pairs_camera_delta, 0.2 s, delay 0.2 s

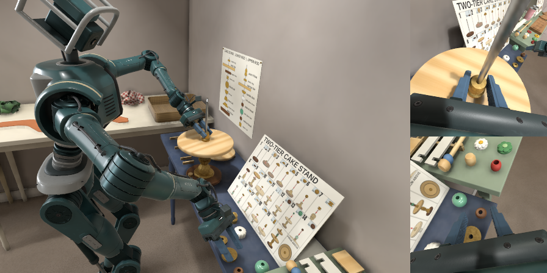R 85 340 771, 51 86 -2, -59 33 -73, 45. L 7 -13 1134, 64 74 -21, -61 32 -72, 30. Base. Camera 735, 4 -89 -45

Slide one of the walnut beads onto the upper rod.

R: position x=+3 y=+17 z=-11 rotation rx=-0.6 ry=-5.9 rz=-5.1 | L: position x=+1 y=-1 z=+0 rotation rx=+0.0 ry=+0.8 rz=+0.6 grip=-14 | base forward=+0 left=+0 turn_left=+0.0
